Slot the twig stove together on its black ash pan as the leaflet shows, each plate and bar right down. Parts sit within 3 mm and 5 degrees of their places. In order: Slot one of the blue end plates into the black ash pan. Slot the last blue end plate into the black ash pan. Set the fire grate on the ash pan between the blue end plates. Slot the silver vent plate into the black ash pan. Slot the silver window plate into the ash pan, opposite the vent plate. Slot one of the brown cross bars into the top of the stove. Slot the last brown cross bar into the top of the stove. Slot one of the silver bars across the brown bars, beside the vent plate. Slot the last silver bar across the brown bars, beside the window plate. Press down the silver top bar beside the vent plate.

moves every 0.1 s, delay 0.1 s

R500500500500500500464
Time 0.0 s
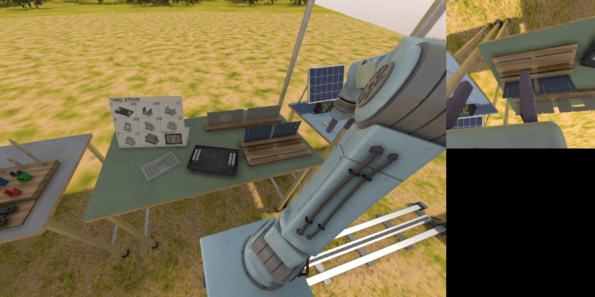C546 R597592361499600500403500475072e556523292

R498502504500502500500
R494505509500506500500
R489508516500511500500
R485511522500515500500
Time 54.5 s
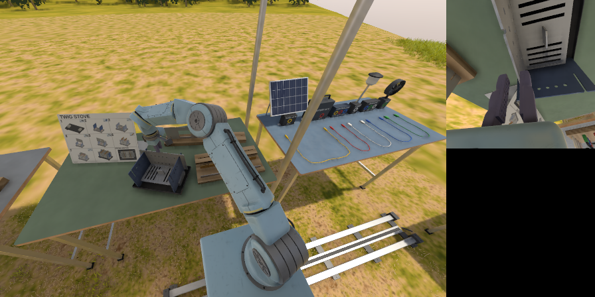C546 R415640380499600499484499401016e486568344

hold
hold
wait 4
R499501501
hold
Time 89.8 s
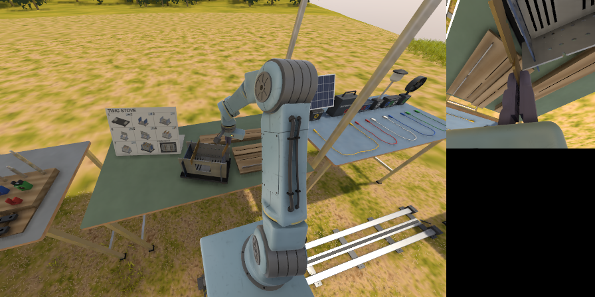C546 R500635387500600501406500534002e529536327

R459501488500486500500e487503503
R472511492500491500500
R488516496500496500500
R497511499
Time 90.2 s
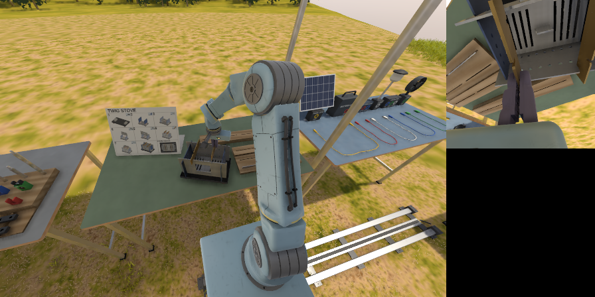C546 R486637383500600501401500517002e523536327

R499504500
hold
hold
R500502498500500502500
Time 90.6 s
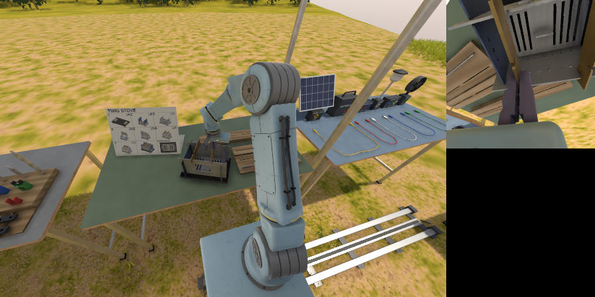C546 R485639383500600501401500517002e522537329

R499506496500500504500
R499508497500499504500
R499509498
R499509499501500501500
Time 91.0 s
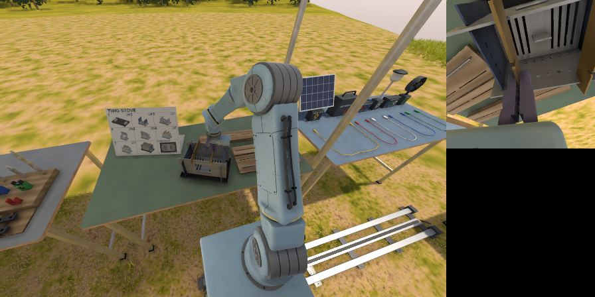C546 R485641381496600501401496516002e523538330

R499509499
R500509500500500500500
R500510500
R500511500
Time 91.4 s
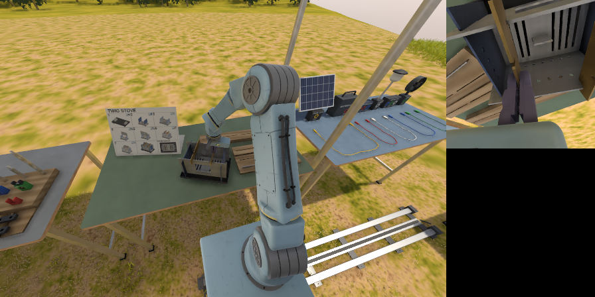C546 R484645381495600501401495516002e523539332

R500510500
R500507500
hold
R500502500
R500500500
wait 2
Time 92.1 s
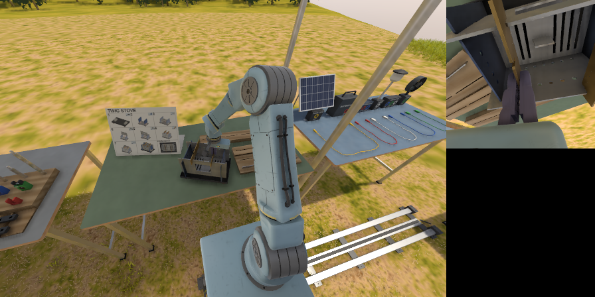C546 R484647381495600501401495516002e522540332

R500500500500500500510
hold
hold
hold
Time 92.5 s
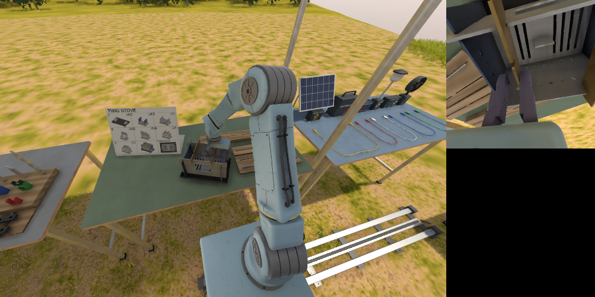C546 R484647381495600501401495516016e522540332

R499500500
R496500500
R496500501
hold
R500500500
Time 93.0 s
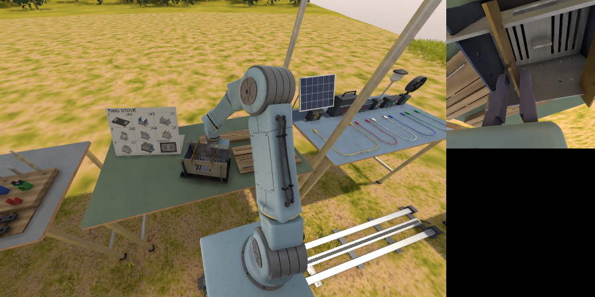C546 R483647382495600501401495516016e522540333

hold
hold
R500492500
R501482500500501500520
R508473498500504500500
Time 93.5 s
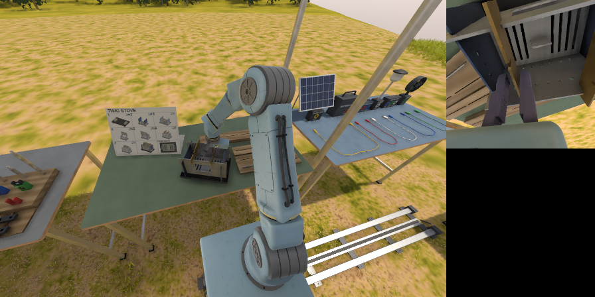C546 R483645381495600501401495516016e522539330

R517472496500509500500
R527484494500514500500
R533501493499517499500
R535513493499518499500
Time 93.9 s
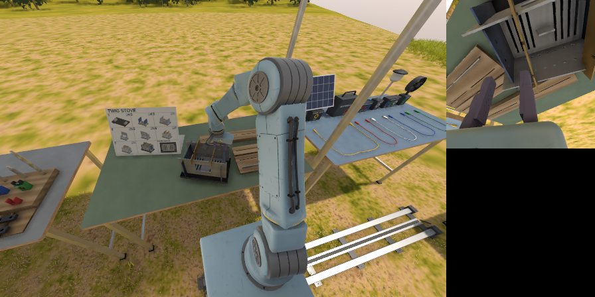C546 R492636380496600502405495531036e526533324

R535518493500518499500
R535519495500518500500
R534520498499518500500
R533520500499518499500
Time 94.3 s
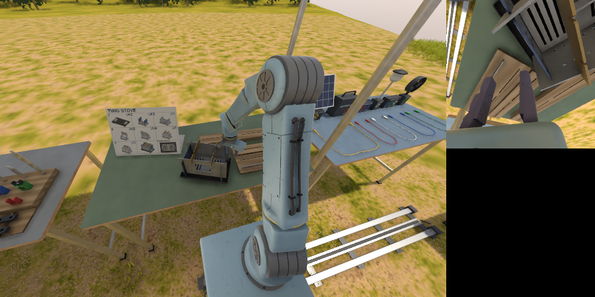C546 R507644377497600502417496556036e530534324

R533520502499518499500
R533520506500518499500e512509515
R532520509500518499500e512511516
R532520512499518500500e510513518
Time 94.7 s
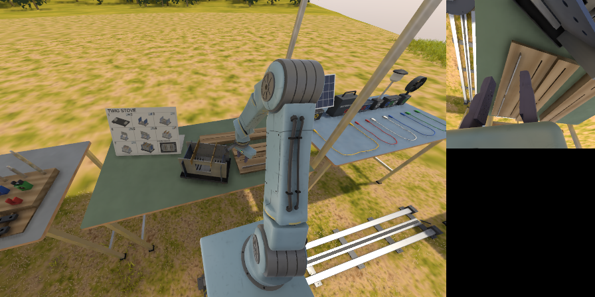C546 R520652379499600502433498574036e533536329

R532520515499518500500e510515520
R531520517500518499500e510516520
R530521517500518499500
R528521517499517500500
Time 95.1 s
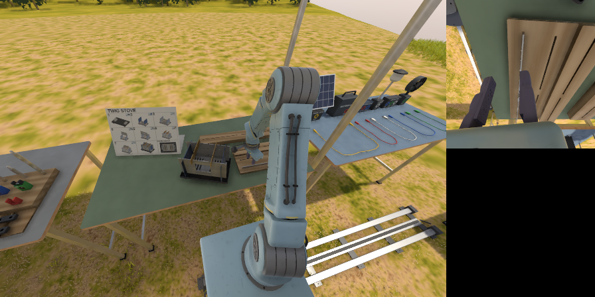C546 R535662386500600501459499591036e539545339

R526521516499515500500
R519520511500511500500
R510517506500506500500
R504510502
